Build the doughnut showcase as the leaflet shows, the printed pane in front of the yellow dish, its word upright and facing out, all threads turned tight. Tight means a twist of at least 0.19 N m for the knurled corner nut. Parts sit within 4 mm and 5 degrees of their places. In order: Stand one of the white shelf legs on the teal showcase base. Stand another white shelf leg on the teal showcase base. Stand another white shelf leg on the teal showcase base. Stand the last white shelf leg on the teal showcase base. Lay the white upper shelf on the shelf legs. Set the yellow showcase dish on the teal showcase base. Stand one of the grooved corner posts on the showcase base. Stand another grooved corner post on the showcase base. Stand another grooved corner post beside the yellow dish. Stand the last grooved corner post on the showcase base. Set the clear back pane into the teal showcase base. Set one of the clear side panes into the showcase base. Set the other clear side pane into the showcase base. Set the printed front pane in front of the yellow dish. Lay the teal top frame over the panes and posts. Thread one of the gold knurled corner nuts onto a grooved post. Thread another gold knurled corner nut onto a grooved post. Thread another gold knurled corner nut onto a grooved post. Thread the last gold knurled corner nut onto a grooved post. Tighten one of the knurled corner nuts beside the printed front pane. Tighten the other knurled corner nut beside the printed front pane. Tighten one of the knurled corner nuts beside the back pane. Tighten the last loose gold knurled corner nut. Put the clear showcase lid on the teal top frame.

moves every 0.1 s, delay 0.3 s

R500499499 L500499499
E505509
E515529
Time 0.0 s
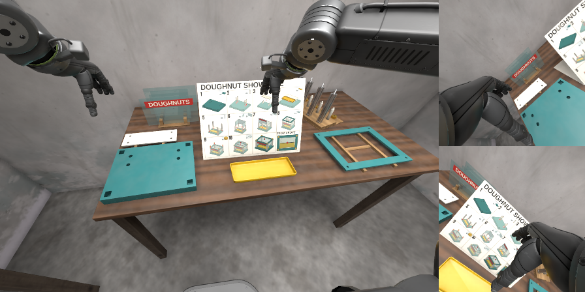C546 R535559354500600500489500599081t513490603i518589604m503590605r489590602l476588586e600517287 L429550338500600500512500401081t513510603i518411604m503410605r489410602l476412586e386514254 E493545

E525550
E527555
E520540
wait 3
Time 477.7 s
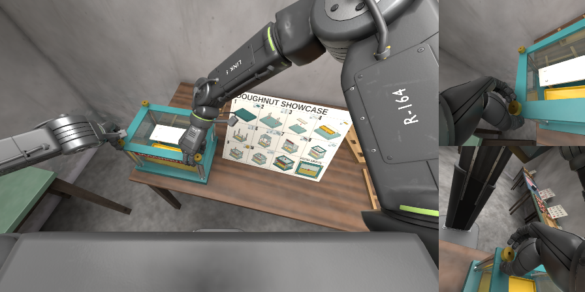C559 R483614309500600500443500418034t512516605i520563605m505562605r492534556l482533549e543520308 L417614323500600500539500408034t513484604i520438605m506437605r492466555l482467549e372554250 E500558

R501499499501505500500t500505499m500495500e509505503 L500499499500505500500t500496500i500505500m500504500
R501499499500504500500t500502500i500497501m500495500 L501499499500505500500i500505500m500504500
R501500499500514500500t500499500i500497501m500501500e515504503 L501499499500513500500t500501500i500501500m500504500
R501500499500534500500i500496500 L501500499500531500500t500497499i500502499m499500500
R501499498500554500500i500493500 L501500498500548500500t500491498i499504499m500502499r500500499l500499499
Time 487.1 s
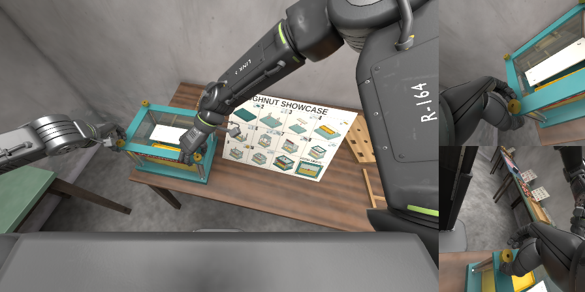C559 R482613309499600500426499433035t513515605i520563605m505563605r492534554l482533549e546515306 L417614323501600498516498401035t512485604i520438606m505437605r492466555l482468550e371551244 E500558

L501499498
R501499499
Rt500503500i500498500m500498500 Lt500498500i500503500m500502500
R502499500500501500500t500506500i500495500m500495500 L501500500499502500500t500495500i500506500m500504500
R502499499500503500500i500495500e506503502 L501500500499503500500t500495500m500504500
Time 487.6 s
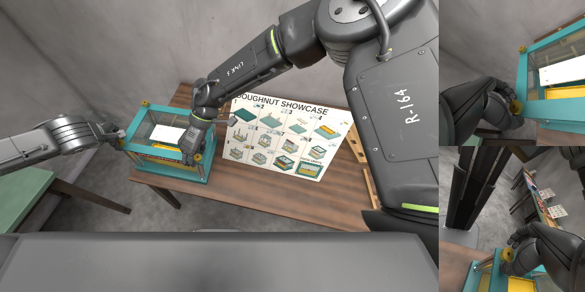C559 R483614309500600500443500418035t513515605i520563605m505563605r492534555l482533550e545521309 L417614323500600500539500408034t513484604i520438606m505437605r492466555l482467550e372554249 E500558

R502499499500505500500t500505500i500495500m500495500e508504502 L501500500499505500500t500495500i500506500m500504500
R501500498500505500500t500505500i500495500m500495500e509504502 L502500500500505501500t500496500i500506500m500504500
R501500499500505501500t500505500i500495500e508505502 L502500499500505501500t500496500i500506500m500504500
R501500499500507501500t500500499i500495500m500495500 L501499499500507500500t500501500i499501500m500504501
R501500499500524500500t500503499i500498500m500499500 L501500499500521500500m500505500
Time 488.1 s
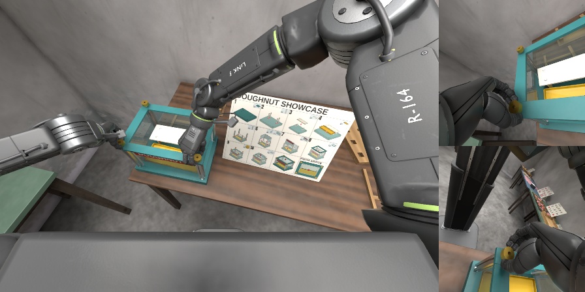C559 R483614309500600500440500420023t513521605i520557605m505557605r492534555l482533550e546522309 L417614323500600499535499406023t513479605i520444606m505442605r492466555l482467550e372554249 E500558

R501500499500545500500t501509498i499497499m500497499r500500499 L501500499500539500500t500493498i499505498m500501499
R501499499500562500500t502516496i499496498m500495498r500500497l500500498 L501500498500554499500t501486497i499508498m500502498r500500498l500500498
R501499499500570500500t502518495i499494498m500494497l501500498 L501499498500561499500t501481495i499510497m500504497l501500498
R501499499500572500500 L500498499501563498500t502484496r500500498
R501499500500572500500i499493498m499493497r500500498l501501498 L499498500501563498500m500506498r500500498l501499498
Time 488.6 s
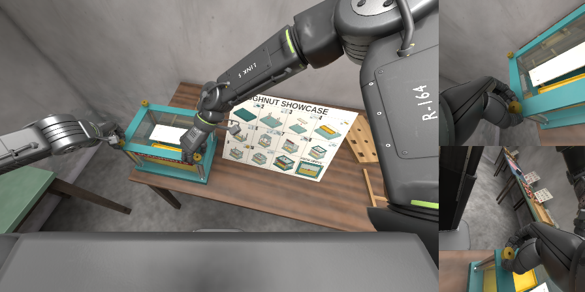C559 R483614309500600500418500443020t512522605i520554606m505555605r492534555l482533550e551520308 L417614323499600498508498400020t513479604i520447606m505446605r492466555l482467550e371552246 E500558

R501499500501572501500r500500498e489492496 L500498501502563498500r500500498
R501499500501573500500t503516496r500500498l500500498e497514508 L501498501502564498500r500500498l500500498
R502499499501573500500e501538518 L502498501501565498500
R504500498500570499500t504516495r500500498l500500498e501557523 L502498500500565498500m499504498r500500498l500500498e509516541
R504500498499552498500e500551519 L502498500500565499500
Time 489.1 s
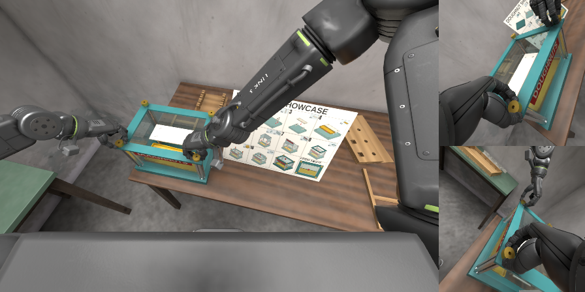C559 R482614310499600499408499540018t511523604i520553605m505555605r492534551l483534546e551511304 L417614323499600498428498431019t513477605i520447606m506446604r492466552l483467547e371550243 E500558

L502498499500563499500
R502499498500511499500i498493498r500501498l500501499 L502498498500547500500r500500498l500499498
Rt503513496i498494498m500494498 L502498498499527500500
Rt503511497m501495498l500501499
Rr499501499 Lt500487496i498509497m501503499r500499499l500499499
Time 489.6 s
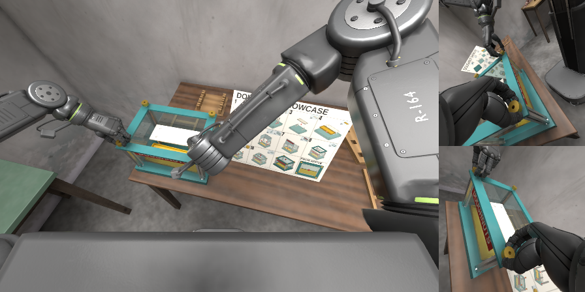C559 R483614309500600499461500592018t512524604i521554605m505555605r492534549l482534544e552528311 L417614324500600500401500513018t513477605i520447606m505446604r492466550l482467545e374556258 E500558

L501498498t499489497i499508498m501502500
Rm500495498
Lr499499499
hold
Rt502512497r500501499
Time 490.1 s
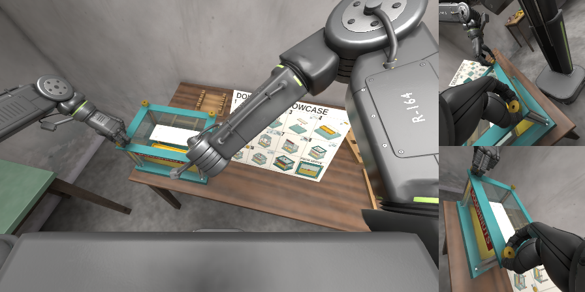C559 R483614309500600500462500593018t513523604i520554605m506555605r491535547l482535543e551529311 L417614323500600499404500527019t513477604i521446606m505446605r492465548l482465543e376558263 E500558

Rt502513497
Rm500494498
R501499499
Rt502514496
hold
Ri499493498
R501499499t501508498i499496499m500496499 Lt501494499i499505499m500502499
R501499499500498500500t500501500i500499500m500499500 L501497499501498500500t500499500i500501500m500501500
R501499499500488500500t500499500i500501500m500501500e513503501 L501497499501487500500t500501500i500499500m500499500
R501499499500470500500t500498500i500502500m500502500 L501498498501468501500t500501500i500498500m500498500
R501499499500454500500t500498500i500503500m500502500e534494497 L501499498500451501500t500502500i500498500m500497500
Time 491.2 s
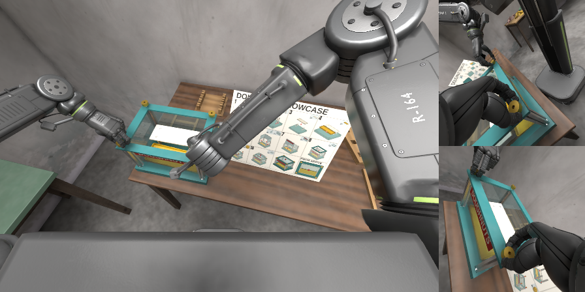C559 R483614309500600500462500593019t513523605i520554605m506555605r491536547l482535543e551529311 L417614323500600499404500527019t512478605i521446606m506445605r491464547l482465543e376558263 E500558

R502499499500443501500t500498500i500503500m500503500e531484493 L501499498500440500500t500502500i500497500m500497500
R501499499500439501500t500494500i500506500m500506500r500500501l500499502 L501499498501436500500t500506500i499491499m500493500r500501502l500500501
R501499499500437501500r500498505l500499503e494461486 L501498499501435500500t500504500i499493499m500495500r500502505l500502505
R501498499500437501500t500496500i500504500r500499504 L501499499501435499500r500500504l500501504
R501498500500438501500t500499500i500502500r500499506l501499504 L501499498502436499500r500500502l500501502
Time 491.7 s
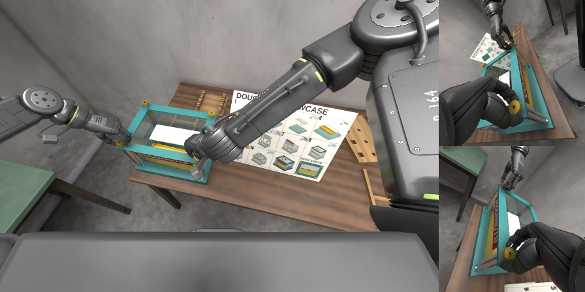C559 R483614309501600500422501563026t513520605i520557605m506558605r491536547l482535543e560527310 L417614324499600499403498474026t512481605i521443606m506442605r491464547l482465543e373555254 E500558

R501497500500440501500e453473486 L502498498502437499500r500500502l501501502
R502498499500439501500r500499504l501499503e464494495 L503498499502436500500i500501500l501501503
R503499498499438500500r500500502e478513505 L504497501503435500500
R505500499500437499500r500500501l500500501e490529513 L503497502503434501500r500500502
R505501500500445498500l500500501e496534515 L502496502503441501500l500500501
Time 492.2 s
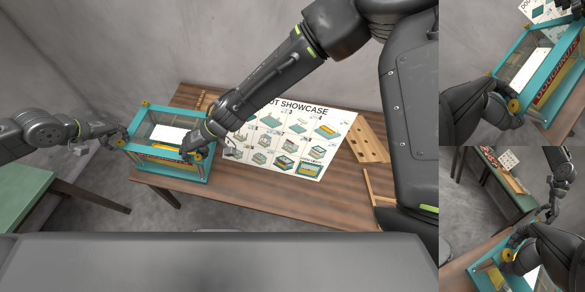C559 R482613310499600501402499481035t513515605i520563605m506563605r492534554l482533548e551512305 L417614323499600497461497408035t512484605i520437605m506438605r491466552l482467547e371549241 E500558

R504501501501464498500e498526511 L501497501503460501500r500500502
Re498515506
hold
R501499498
R501499499500499500500
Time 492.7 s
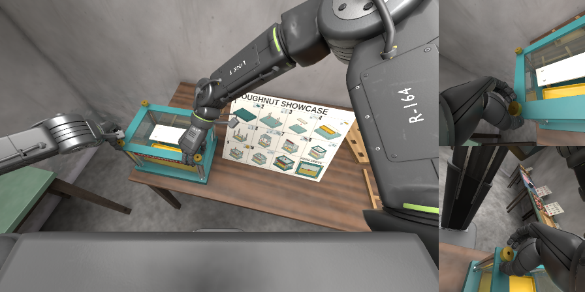C559 R483614309499600500440499420035t513515605i520563605m506563605r492534555l482533550e545520308 L417614323500600499536499407034t512484605i520438605m506438605r491466555l482467550e372554248 E500558

hold
hold
hold
hold
hold
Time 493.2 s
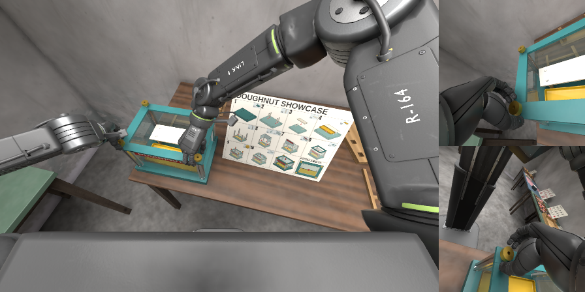C559 R483614310500600500443500418035t513515605i520563605m506563605r492534555l482533550e545521309 L417614324500600500539500408034t512484605i520438605m506438605r491466555l482467550e372554250 E500558

L501500499
hold
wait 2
R501500499500502500500t500503500i500498500m500498500 L500499498500502500500t501497500i500502500m500502500
R502500498500503500500t500506500i500495500m500495500e505503502 L500499498500503500500t501494500i500505500m500505500
R502500498500504500500t500506500i500495500m500495500e507504502 L500499499500504500500
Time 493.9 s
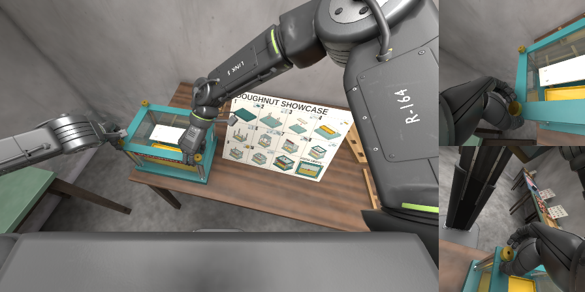C559 R483614310500600500443500418035t513515605i520563605m506563605r492534555l482533550e545521308 L417614324500600500539500408034t512484605i520438605m506438605r491466555l482467550e372554250 E500558

R501499499500505500500t500506500i500495500m500495500e508506503 L501499499500505500500t500495500i500505500m500505500
R501499500500505500500t500506500i500495500m500495500e508505502 L501499499500505500500t500495500i500505500m500505500
R501499499500509500500i500495500m500495500e509503502 L501499499500508500500t500495500i500505500m500505500
R501500498500526500500t500500499i500499500m500495500 L501500499500523500500t500500499i499506500m500501500
R501500498500547500500t500505498i499498499m500498499 L501500498500541500500t500495498i499502499m500502499
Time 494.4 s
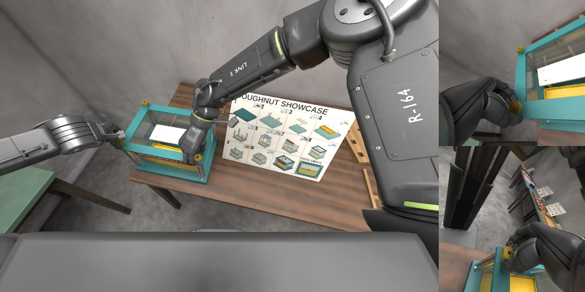C559 R483614309500600500439500421023t513522605i520557605m506557605r492534555l482533550e547522309 L417614324500600500535500406023t513478605i520443605m506443605r491466555l482467550e372554249 E500558

R501499499500563500500t501512497i499496499m500497498r500500499l500500499 L501500498500555500500t500489497i499503499m500504498r500500498l501499498
R501499499500570501500t502518495i499493498m499496497r500500497l501500498 L500499498500562499500t501483495i499504498m499507497
R501499499500573501500t503518495i499492498m499494497 L500498499501563499500t500485496i499506498r500500498
R501499500500573501500t504516495i499491497l501500498 L499498501501564498500m500508497r500500498l500500498
R502499500501574500500r500500498l501500498e489493496 L500498502502563498500t499487496r500500498
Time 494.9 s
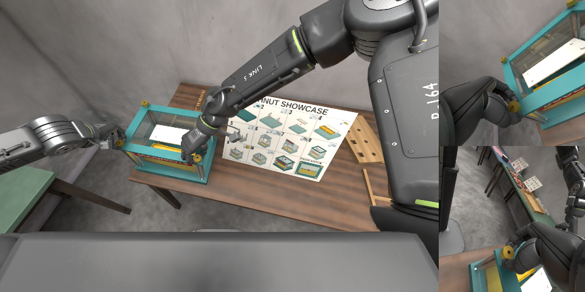C559 R482614309500600500408500461019t511523604i520556606m506554605r492534555l482533550e552519308 L417615323499600498489498401018t514476604i520446605m506445605r491466554l482467549e371551243 E500558

R502499500501574500500r500500498e496515507 L500498502501564498500r500500498l500500498
R503500500500574499500r500500498l500500498e502540518 L501498501501564498500
R504500499499569498500e502557523 L502497501500565498500r500500498l500499498
R504500498499550498500t505517495i498493498m500496499r500500498l500500498e500550518 L503498500500565498500e512517547
L503498500500562498500
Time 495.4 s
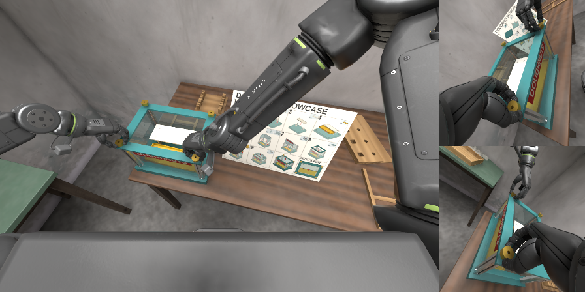C559 R482613310498600500420498560017t511523604i520554605m505553604r492534551l483533547e551513306 L416614324498600499416498446017t514475604i520447605m506445605r491466551l482467546e371551245 E500558

L502497499500545499500t498487496r500499498l500499498
Rr500501498l500501499
R501499498 L502497498499510500500
hold
Lr500499499
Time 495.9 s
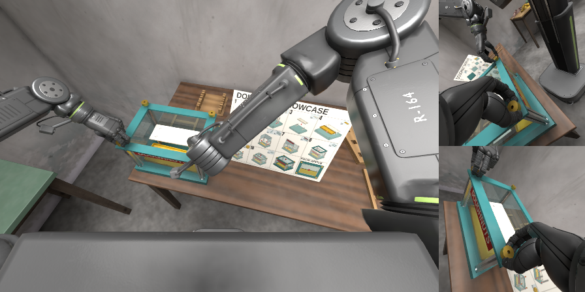C559 R483614309500600500462500593017t512524604i520555605m505553605r492534549l482533544e552528311 L417614323500600500403500523017t514475604i520447605m506445605r491465549l482465544e375557260 E500558

L502498499
Rt502508498i499495499m500498499 L502498499500499500500t499493498i500502499m500504498
R501499499500498500500t499500500i500499500m500499500 L502498499501497500500t500499500i500499500m500499500r500501501
R501499499500487500500t500499500i500501500m500501500e513503501 L502498499501486501500t500501500
R501499499500469500500t500499500i500502500m500502500 L502498499500467501500t500501500i500498500m500498500
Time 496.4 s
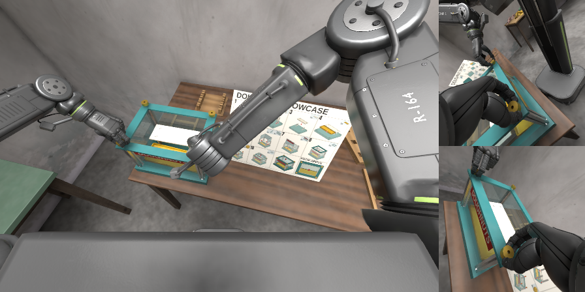C559 R483614309500600500462500592017t512524604i520555605m505553605r492535548l482534544e552528311 L417614323500600499404500528017t514476604i520447605m506445605r492464547l481465543e376558263 E500558

R501500499500452500500t501499500i500503500m500503500e534492497 L501499498500450501500t500502500i500498500m500498500
R501499499501442500500t500498500i500503500m500503500 L501499498500439500500t500502500i500497500m500497500
R501499498501438501500t500494500i500505500m500507500r500500502l500500501e514471489 L500499498501435500500t500506500i500493500m500494500r500500502l500501502
R501498499500437501500t500494500r500499503l500499504 L500499498501434499500t499505500m500495500r500500503
R501498499500438501500 L501499498502435499500m500497500l501502504
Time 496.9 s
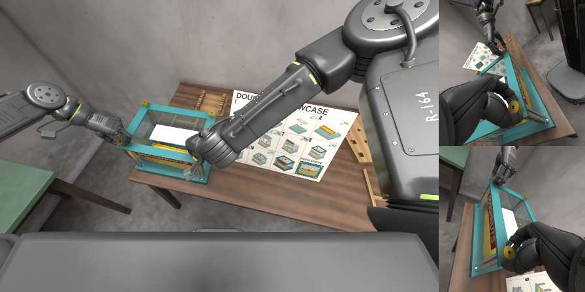C559 R483614309501600500433501574023t512522605i520558606m505556605r492535548l482534544e558528311 L417614323499600499400498490023t513479605i520444605m506442605r492465548l481465543e374556257 E500558

R501497500500439501500t501498500r500499505 L502499498502437499500l500500503
R501497500500440501500e454475488 L503498499502437499500r500500502
R502498500499439500500l500500501e464495496 L503498500502437500500l500500502
R504499499499438499500l500500501e479515506 L503497501502435500500
R505501499500437498500r500500501l500500501e490530513 L502497502503434501500r500500502
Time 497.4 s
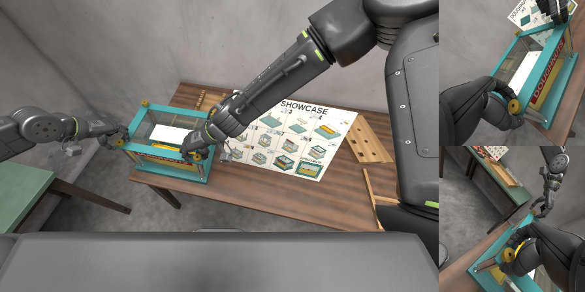C559 R482614309499600501400499496034t512516605i520562606m505562605r492533552l482533547e554514306 L416614323498600498447498415034t513484605i520438605m506437605r492465551l482466547e371550242 E500558

R505501500501447498500l501500501e495532514 L501497502503443501500l500500501
R504501501501466498500l501500501e497524510 L500497501503462501500r500500502
R503501501500484499500l500500501
R501500499 Ll501500501
Lr500501501l501501501
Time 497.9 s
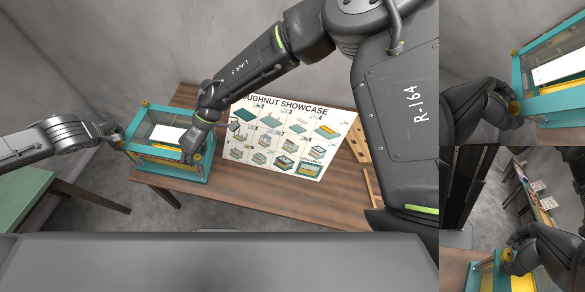C559 R482614309499600500436499423034t513516605i520562606m505562605r492533555l482533549e546518307 L417614323500600499529499404034t513484605i520438605m506437605r492465554l482467549e372553247 E500558

hold
hold
hold
hold
L501500499
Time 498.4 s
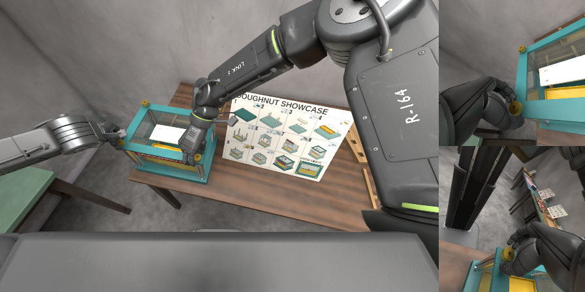C559 R483614310500600500442500418034t513516605i520562606m505562605r492533555l482533550e545522309 L417614324500600500539500408034t513484605i520438605m506437605r492466556l482467550e372554250 E500558

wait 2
R501499499501502500500t500506500i500494500m501496500 L501499500500502500500t500495500i500504500m500505500
R500499499501504500500e504502501 L501499500500503500500
R500499499500505500500i500494500m500496500e506504502 L501499499500504500500t500495500i500504500m500505500
R501500499500505500500t500505500i500494500m500495500e507506503 L501499499500505500500t500495500i500504500m500505500
R502500499500504500500t500505500i500494500e507506503 L501499499500505500500i500504500m500505500
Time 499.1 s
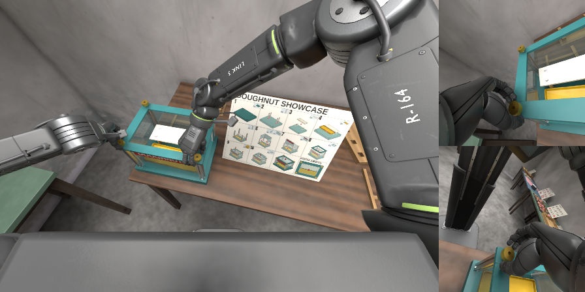C559 R483614309500600500442500419030t513518605i520560606m505561605r492533555l482533550e545522309 L417614324500600500538500407030t513482605i520439605m506439605r492466556l482467550e372554250 E500558

R501500499500508500500t500500499i500498500m500495500e509503502 L501500499500508500500t500495500i500504500m500505500
R501500499500526500500t500499499m500495500 L501500499500523500500t500501500i500504501m499500500
R500500499500547500500t501506499i499495499m500499500 L501500498499541500500i500504500
R501499499500563500500t501514497i499493498m500498498r500501499l501501499 L501500498499555500500t500493498i499501499m500504498r500500499
R501498499500570501500t502519495i499491497m500496497r500500497l501500498 L500499498500562499500t501485496i499503498m500507497r500500498l500500498
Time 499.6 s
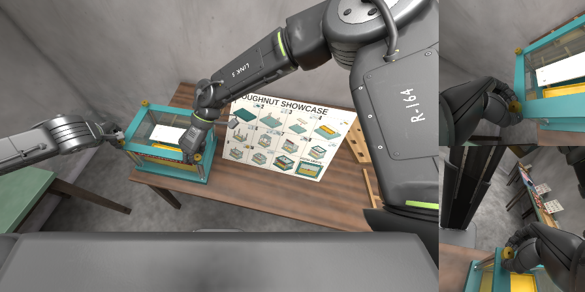C559 R482614309500600500435500424021t512521605i520554606m505555605r492533555l482533550e548523309 L417614324500600500530500405021t513478605i520445605m506445606r492466556l482467550e372554249 E500558

R502498499500572501500i499490497 L500497499502563499500t501481495i499504498m500509497r500500497
R502498500500573501500t504515496m499495498r500500498l500500498 L499497501502563498500t500484496l501500498
R502499500500573500500t505515496r500500498l500500498e489494496 L500497502502563498500t498486496i499505499m500509497r500500498l501500498
R502499500501574500500r500500498e496516508 L501497502501564498500r500500498
R503500499500573499500t506516496m500497499r500500498l501501498e503543519 L502497501501565498500r500500498l500500498
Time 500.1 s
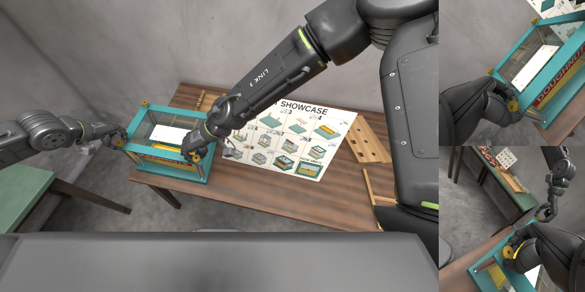C559 R482614309500600499400500502017t510524604i521554606m506553604r492533552l483533548e553514306 L417615323499600497455497411017t515475604i520446605m505445605r492466553l482467549e371549242 E500558

R504500498500569498500e501558523 L502497501501565498500
R504500498500550498500r500500498l500501498e499550518 L502497500500565498500r500500498l500500498e512517546
L502497499500562498500
L502497499499545499500
R501499498500503500500t506516495i497489496r499501499l500501499 Lt497487495r500499498l500499498
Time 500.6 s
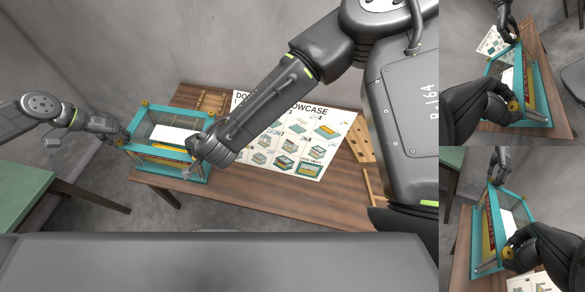C559 R482614310499600500449499586017t510523604i521553606m505552604r492533550l483534545e552521309 L416615324499600500402499479017t515475604i519446605m505445606r492467551l482467546e372554251 E500558

hold
L502497499500503500500
Rt506511497i498491497m500499500r500501499
Rt506512497i498490497m500498500l500500499 Lt496488497i500504499m499508497r499499499l500499500
Rt506514496i498489496m500497499r500501499 Lt496487496m499509496
